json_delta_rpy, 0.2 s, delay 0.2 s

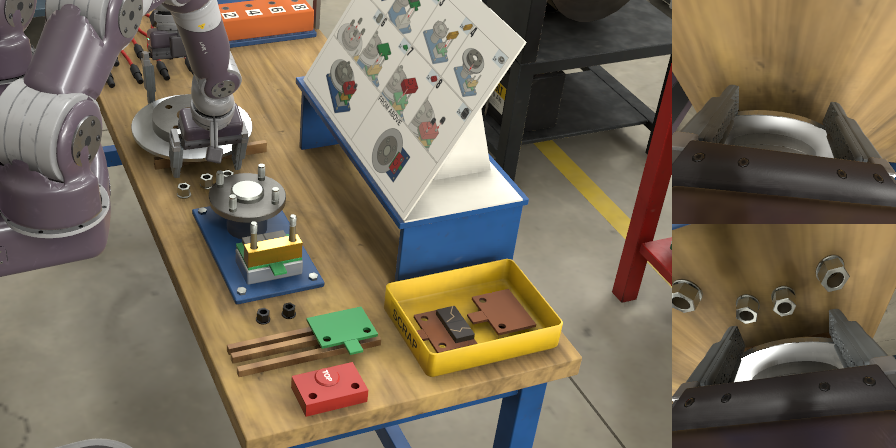R 377 186 27, 2 32 -95, -100 9 1, 94. L 399 401 36, -4 -31 -95, 99 -11 -1, 94. Base. Camera -112 -1325 1070, 35 72 -59, 91 -40 6

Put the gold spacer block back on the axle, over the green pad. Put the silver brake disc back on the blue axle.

{"right": {"position": {"x": 0.0, "y": -1.9, "z": 28.1}}, "left": {"position": {"x": -0.1, "y": -1.8, "z": 26.7}}}
